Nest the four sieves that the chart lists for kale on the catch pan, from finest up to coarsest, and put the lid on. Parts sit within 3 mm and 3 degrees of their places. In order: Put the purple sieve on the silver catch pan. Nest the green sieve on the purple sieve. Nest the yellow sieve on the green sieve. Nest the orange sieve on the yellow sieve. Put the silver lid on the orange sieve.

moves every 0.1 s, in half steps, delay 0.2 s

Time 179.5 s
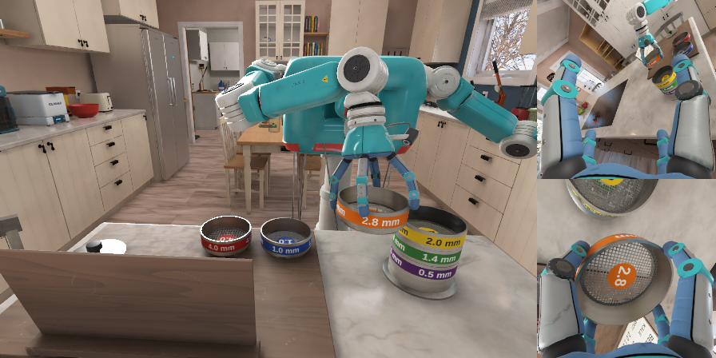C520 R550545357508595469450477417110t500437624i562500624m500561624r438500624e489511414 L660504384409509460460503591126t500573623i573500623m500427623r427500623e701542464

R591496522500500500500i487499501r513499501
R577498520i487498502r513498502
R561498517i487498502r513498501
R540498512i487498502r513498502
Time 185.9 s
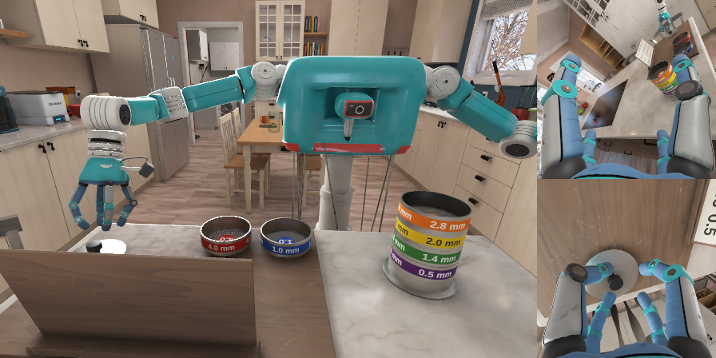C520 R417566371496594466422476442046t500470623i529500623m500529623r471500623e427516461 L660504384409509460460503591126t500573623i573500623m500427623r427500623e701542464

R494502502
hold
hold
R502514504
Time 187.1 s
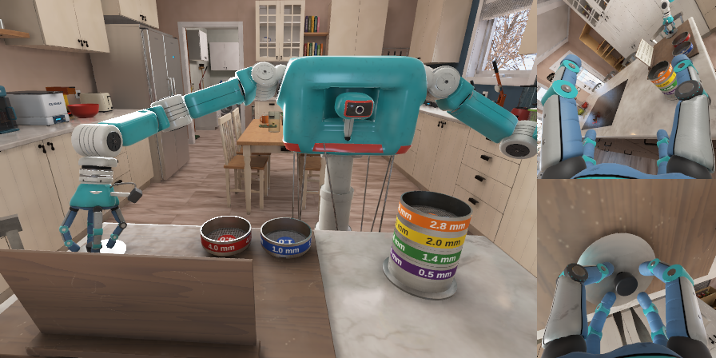C520 R411579372495594467422476442046t500470623i529500623m500530623r471500623e429522460 L660504384409509460460503591126t500573623i573500623m500427623r427500623e701542464

hold
Rt500508500i491500500m500491500r509500500
Rt500512500i487500500m500487500r513500500
Rt500512500i487500500m500487500r513500500
Rt500511500i488500499m500488499r509500499
Rt500502498i496500497m500496497r505500497
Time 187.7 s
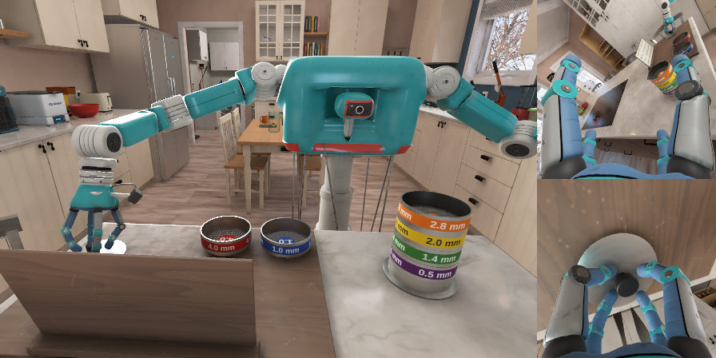C520 R411579372495594467422476442034t500477623i524500624m500524624r477500624e429522460 L660504384409509460460503591126t500573623i573500623m500427623r427500623e701542464

Rt500504496i491500494m500491494r510500494
R500486502t500505496i490500494m500490494r511500494
R502464502t500506497m500491496r509500496
R502438502i491500496
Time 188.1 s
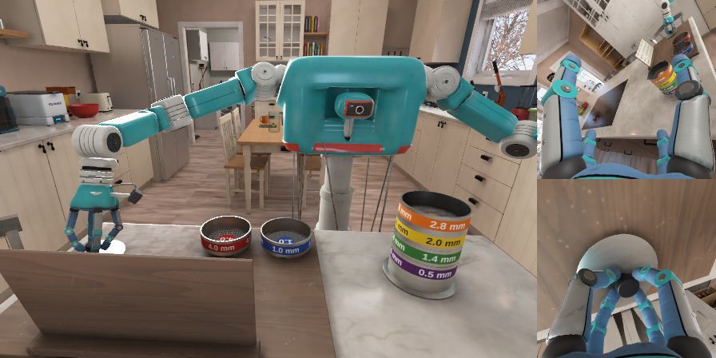C520 R411579372495594467422476442024t500481623i519500623m500519623r482500623e429522460 L660504384409509460460503591126t500573623i573500623m500427623r427500623e701542464

R500420502r509500496
R514410501
R538408500
R566424497e494470502
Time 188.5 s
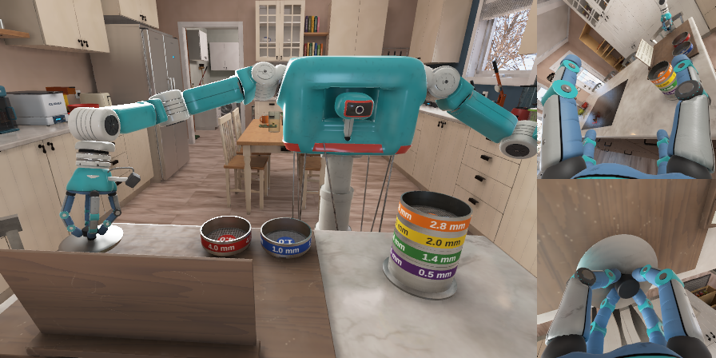C520 R411566372495594467422476443024t500481622i519500623m500518622r482500623e426515461 L660504384409509460460503591126t500573623i573500623m500427623r427500623e701542464

R590452496500500498500e498482496
R602472497
R610480495
R610482495
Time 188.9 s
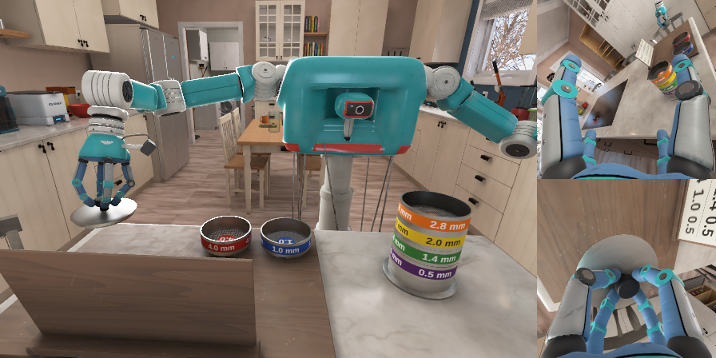C520 R424553371495594467422475443024t500481622i519500623m500518622r482500623e426511461 L660505385409509460460503591126t500573623i573500623m500427623r427500623e701542464

R610480495500498500500
R608482495
R608480495
R610480495
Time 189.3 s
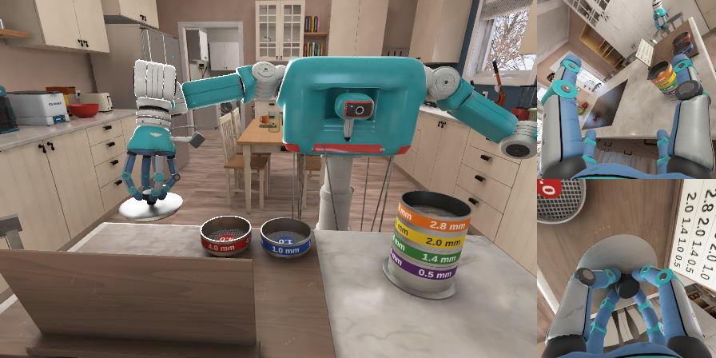C520 R448549370495594466422475442024t500481622i519500623m500518622r482500623e429512455 L660504384409509460460503591126t500573623i573500623m500427623r427500623e701542464

R608482495
R608482495
R608480495
R608480495502500500500e555496442
